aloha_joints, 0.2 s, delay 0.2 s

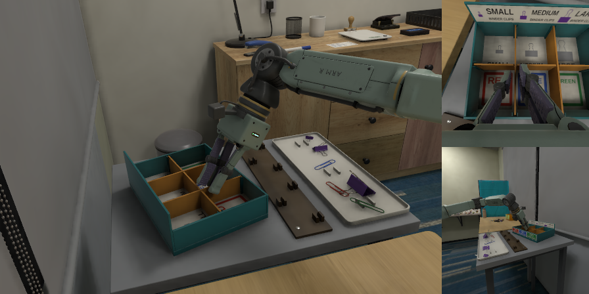R joints -34 104 89 99 110 82 -81, 855 -119 59, 56 11 -82, 22 -97 2, 16. Torso joints 491. Base. Camera 991 464 441, -23 -86 -46, -96 28 -5
[-0.591, 1.817, 1.547, 1.730, 1.926, 1.426, -1.419, 0.13, 0.491, 0.000, 0.000, 0.000]

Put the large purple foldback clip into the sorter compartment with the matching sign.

[-0.705, 1.874, 1.433, 1.888, 1.802, 1.494, -1.410, 0.13, 0.491, 0.000, 0.000, 0.000]
